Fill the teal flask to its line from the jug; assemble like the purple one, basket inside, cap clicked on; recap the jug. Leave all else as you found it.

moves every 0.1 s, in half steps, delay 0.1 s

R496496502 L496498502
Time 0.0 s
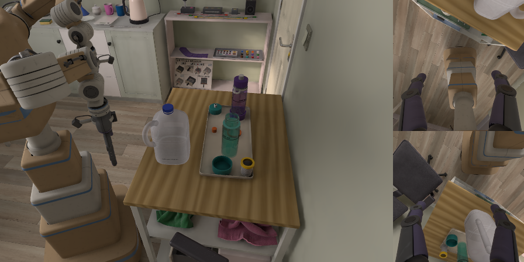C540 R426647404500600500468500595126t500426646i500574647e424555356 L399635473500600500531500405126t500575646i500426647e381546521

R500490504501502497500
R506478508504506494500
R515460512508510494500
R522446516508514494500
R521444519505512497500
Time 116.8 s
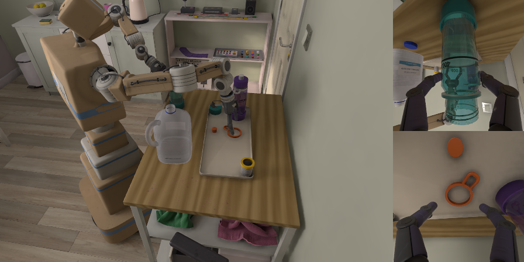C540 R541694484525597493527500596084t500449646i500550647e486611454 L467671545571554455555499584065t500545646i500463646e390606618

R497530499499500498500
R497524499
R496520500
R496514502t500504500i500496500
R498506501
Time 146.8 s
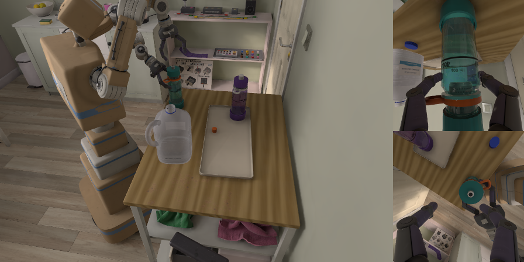C540 R472633551520598502411519458084t500450646i500550646e441564493 L467671545570555455555499584065t500545646i500463646e390606618

R498494501478392500500e496502509
R496498497478392500500e501504506
R495498498480388501500e505504504
R495502496481390503500e510506502
R495506496481390503500e512506501
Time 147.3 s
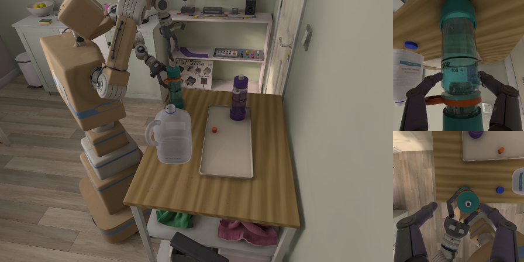C540 R471632551517598502490503401084t500450646i500550646e440564494 L467671545570555455555499584065t500545646i500463646e390606618

R495512494482390505500e517506498
R495516489485390506500e522508495
R494524485486392507500e530510489
R492534480487392509500e537514490
R489546479490404512500e545518486
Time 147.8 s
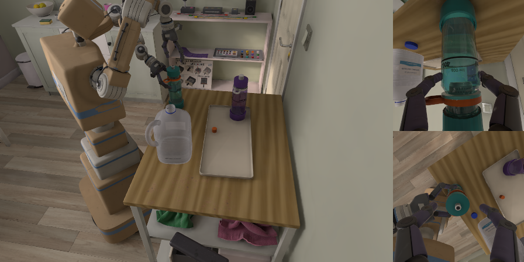C540 R470638548510599501580492440084t500450646i500550646e445565492 L467671545570555455555499584065t500545646i500463646e390606618

R491554478494418514500
R490552485496440513500
R490544494497462508500
R493524499500482504500
R496506500
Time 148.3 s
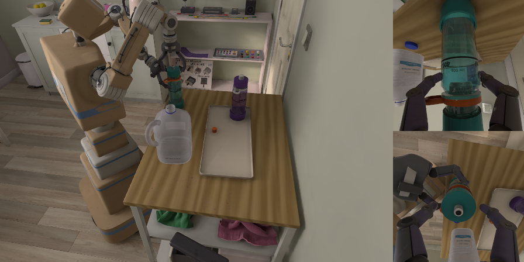C540 R468651545500600499600500495084t500450646i500550646e455569489 L467671545570555455555499584065t500545646i500463646e390606618

R497498499502500499500
R497496499
hold
hold
hold
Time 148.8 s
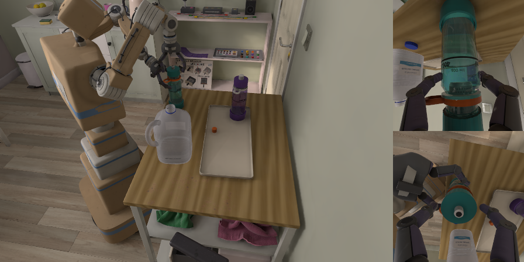C540 R468651545500600500600500495084t500450646i500550646e456570488 L467671545570555455555499584065t500545646i500463646e390606618

R497498499
R499500498
hold
hold
hold
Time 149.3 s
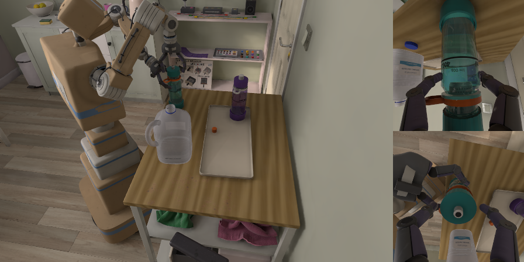C540 R468652545500600500600500495084t500450646i500550646e456570488 L467671545570555455555499584065t500545646i500463646e390606618

R497496499500462500500t500504500i500496500
R498494501500430500500t500510500i500487500
R498496501500448500500t500506500i500494500
R497498499t500502500i500494500
Ri500495500
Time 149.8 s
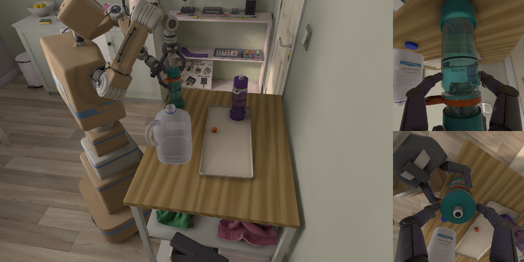C540 R468651545500600500596500529068t500457646i500542646e454568489 L467671545570555455555499584065t500545646i500463646e390606618

R497498499499500498500t500501500
Rt500504500i500495500
R497498499500500500500t500505500i500500501
Rt500505500i500501500
Rt500506500i500489499
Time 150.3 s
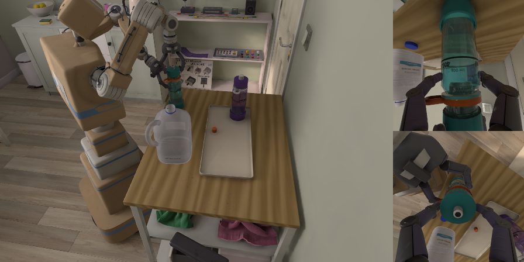C540 R468651545500600500596500529064t500459646i500540647e454568489 L467671545570555455555499584065t500545646i500463646e390606618

Rt500519497i500468492
Rt500532491i500452481
Rt500536489i500449478
Rt500538487i500449477
hold
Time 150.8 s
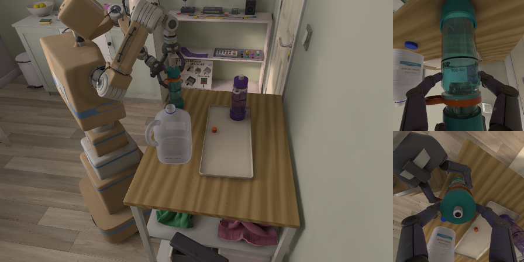C540 R468651545500600500596500529058t500461646i500537646e454568489 L467671545570555455555499584065t500545646i500463646e390606618

Rt500537488
Rt500536488
hold
hold
R497496499500524500500
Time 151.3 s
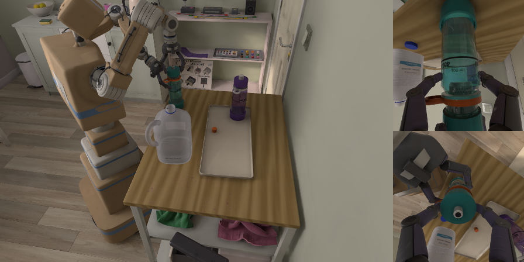C540 R468652545500600500596500529058t500462646i500537646e454568489 L467671545570555455555499584065t500545646i500463646e390606618

R497496499500554500500
R497498499500582500500
R497498499500600500500
R497498499500608500500
R497498499500610500500
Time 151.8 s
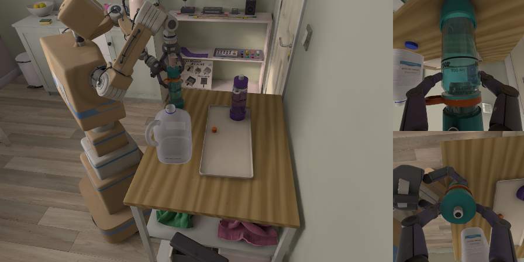C540 R468652545500600500593500464058t500462646i500537646e457571489 L467671545570555454555499584065t500545646i500463646e390606618

R495498498500610500500
R496498500500610500500e508510507
R497498499500610500500
R497498499499612498500e496500506
R497498499500612500500
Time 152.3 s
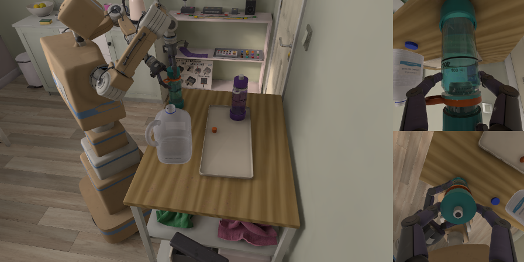C540 R468652545500600500518500402058t500462646i500537646e461574489 L467671545570555454555499584065t500545646i500463646e390606618

R496498500500612500500e498500505
R497498499500612500500e494498505
R497498499500614500500
R498498501500612500500e501504506
R498498501500610500500
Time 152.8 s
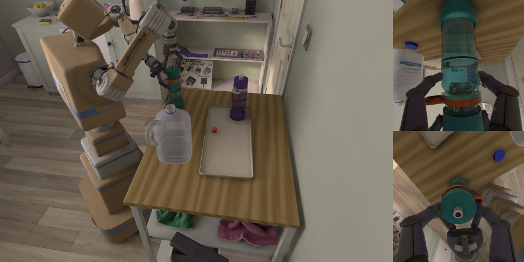C540 R468652545500600500425500434058t500462646i500537646e461574490 L467671545570555454555499584065t500545646i500463646e390606618

R497498499500612500500e496500506
R499498498500612500500e496500505
R497498499500610500500e496500506
R497498499500612500500e498500505
R499498498500612500500
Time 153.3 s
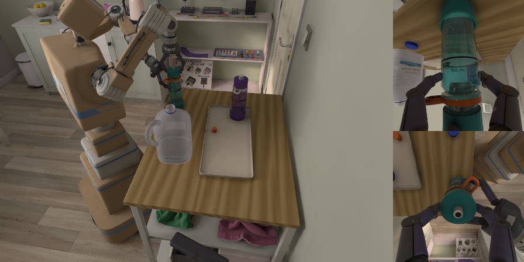C540 R468652545500600500405500530058t500462646i500537646e460574490 L467671545570555454555499584065t500545646i500463646e390606618

R499498498500612500500e503504505
R499498498500612500500e500502504
R497498499500612500500e497500504
R497498499500610500500e500502504
R497498499500610500500e500502504
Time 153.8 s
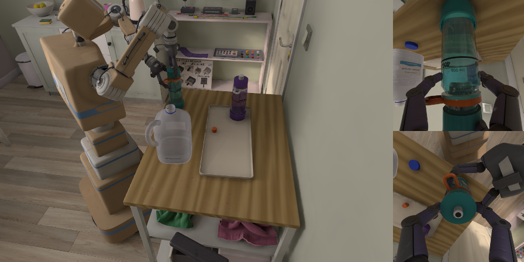C540 R468652545500600500477500597058t500462646i500537646e460574490 L467671545570555454555499584065t500545646i500463646e390606618

R497498499500612500500
R496496497500608500500e502504504
R498498496500590500500
R497498499500568500500t500528493i500459486
R497496499500534500500t500510499i500485498
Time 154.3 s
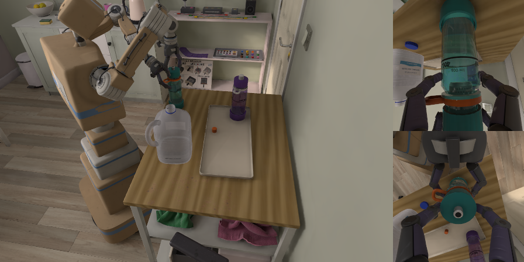C540 R468653545500600500564500577058t500462646i500537646e461575490 L467671545570555454555499584065t500545646i500463646e390606618

Rt500499500i500501500
Rt500497500i500503500
R497498499500494500500t500495500i500504500
R497498499500476500500t500488500i500512500
R497498499500452500500e487490502
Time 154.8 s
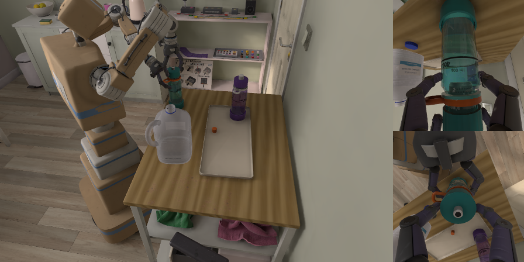C540 R468653545500600500568500573067t500457646i500541647e462575490 L467671545570555454555499584065t500545646i500463646e390606618

R497498499500422500500t500494500i500508500
R496496500500398500500t500499500i500502500
R497496499500390500500t500502500
R497498499500388500500
R497498499502386499500t500501500e479484502
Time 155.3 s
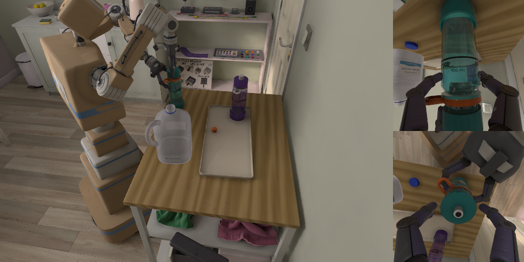C540 R468653545500600500492500600083t500449646i500550647e458572490 L467671545570555454555499584065t500545646i500463646e390606618

R496498500502386499500e483488502
R496496500500384500500e491496505
R497498499500386500500e501502506
R497498499499384498500e503504505
R497498499499386498500
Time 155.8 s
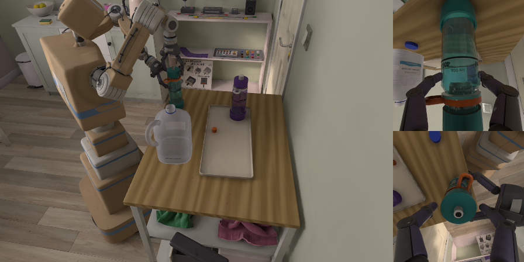C540 R468653545500600500409500542083t500450646i500550647e455570489 L467671545570555454555499584065t500545646i500463646e390606618

R496496500500388500500e500502504
R496496497500388500500e505504502
R496498497500384500500
R497498499500386500500e500502504
R497496499500386500500e505506504
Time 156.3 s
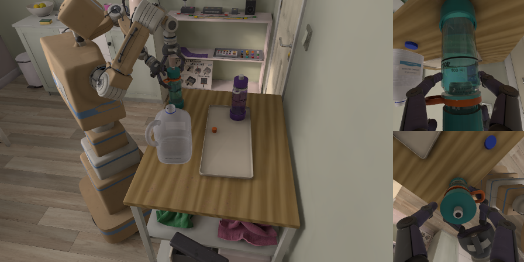C540 R468653545500600500419500442083t500450646i500550647e455569489 L467671545570555455555499584065t500545646i500463646e390606618

R497498499500388500500
R496498497500388500500e502502504
R496496497500388500500
R499498498502388499500e501502502
R499498498502386499500e506506504
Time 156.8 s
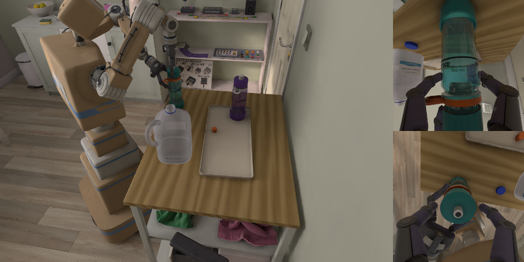C540 R468652545500600500510500401083t500450646i500550647e455569489 L467671545570555455555499584065t500545646i500463646e390606618

R499498498500386500500
R497496499500386500500e498502505
R497496499500388500500e505506504
R499498498500388500500
R499498498500410500500
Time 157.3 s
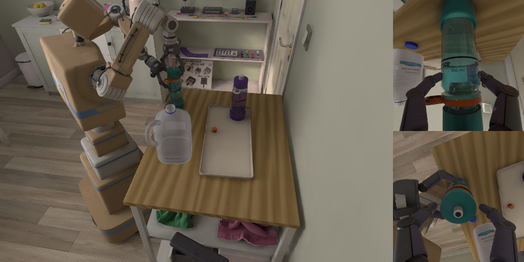C540 R468652545500600500591500459083t500450646i500550647e455570489 L467671545570555455555499584065t500545646i500463646e390606618

R497498499500434500500t500504500i500495500
R497498499500462500500
R497498499502484499500t500504500
R497496499i500495500
R497496499500498500500t500502500i500495500
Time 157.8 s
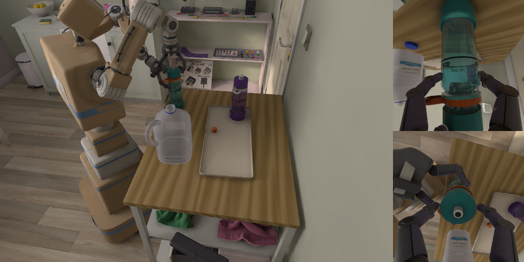C540 R468653545500600500600500501074t500454646i500545647e453568489 L467671545570555454555499584065t500545646i500463646e390606618

Ri500495500
Rt500497500i500495500
Ri500495500
Ri500495500
Rt500501500i500499500
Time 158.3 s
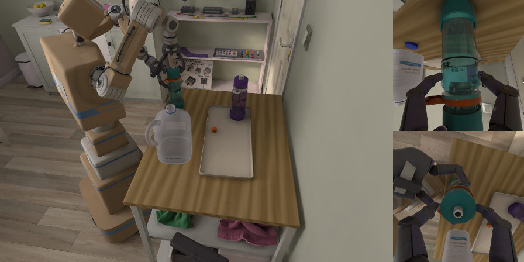C540 R468653545500600500600500502070t500452646i500539647e453568489 L467671545570555455555499584065t500545646i500463646e390606618

Rt500509500i500490499
R497498499500502500500t500518498i500478495
R497498499500510500500t500528495i500462487
R499498498500524500500t500534491i500451479
R499498498500546500500i500452479
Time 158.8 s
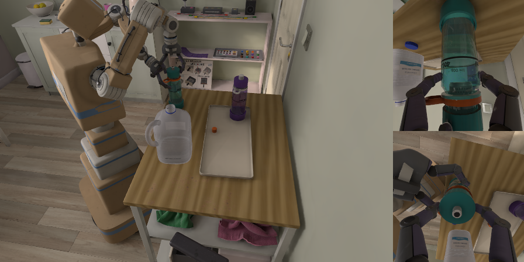C540 R468653545500600500600500497059t500459646i500535646e454568489 L467671545570555454555499584065t500545646i500463646e390606618

R496496497500570500500t500537489i500449477
R496496497499594498500i500450477
R495498498499610498500
R495498498500618500500
R494496496500618500500
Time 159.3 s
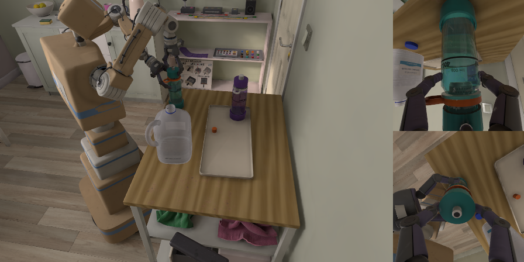C540 R468653545500600500569500427058t500460646i500535646e457571489 L467671545570555454555499584065t500545646i500463646e390606618

R495498498499620498500
R493498499499618498500e507512510
R494496501500618500500
R494496501500620500500e497502508
R496498502498620501500e491496509
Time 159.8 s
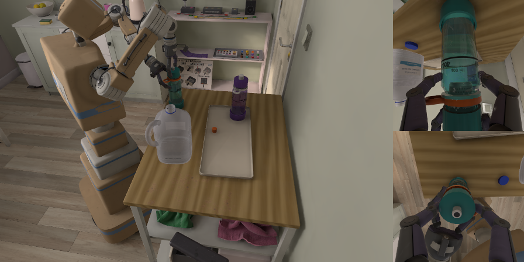C540 R467653545500600501466500406058t500460646i500535646e462575489 L467671545570555454555499584065t500545646i500463646e390606618

R495498503498620501500e494500510
R495496503500620500500e497502508
R496498502500620500500e500504509
R496498502500618500500e498502510
R498496501500616500500e498502510
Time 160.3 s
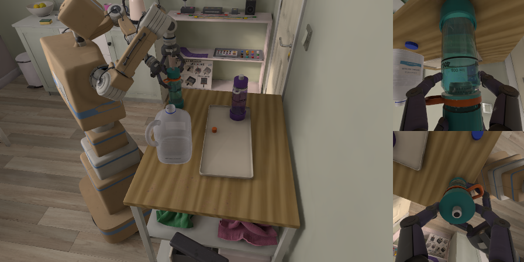C540 R467653545500600500401500488058t500460646i500535646e461574490 L467671545570555454555499584065t500545646i500463646e390606618

R498496501501588502500e496500506
R498496501501562502500
R497496499500542500500
R497496499500536500500
R497496499500532500500
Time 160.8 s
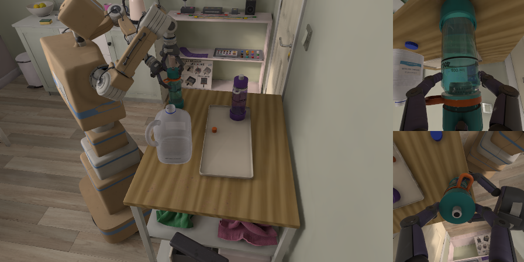C540 R467653546501600500414501551058t500460646i500535646e461575490 L467671545570555454555499584065t500545646i500463646e390606618

R497496499500532500500e498500505
R498496501501534502500e493496504
R497496499501534502500
R497496499500526500500
R497496499500518500500
